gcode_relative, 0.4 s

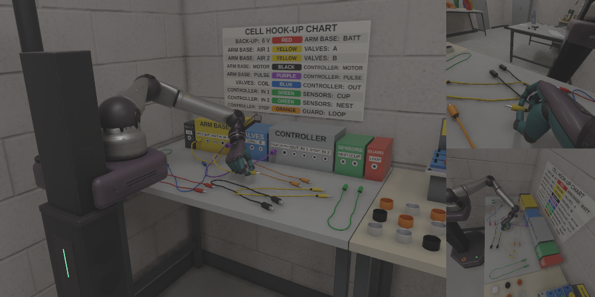R 465 -182 33, 5 -48 -88, -100 -10 0, 1, tips 17 34 106, 21 56 109, 7 45 64, -9 41 58, -21 40 52. Base. Camera -580 -784 509, 79 54 -29, 56 -83 -4

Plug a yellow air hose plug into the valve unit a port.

G91 G1 X42.6 Y45.7 Z43.7 A0.9 B0.1 C25.9 S0.0
M100 (middle) 0.0 0.5 -0.9
M100 (ring) -1.0 0.7 -0.8
M100 (little) -0.3 0.9 -0.6
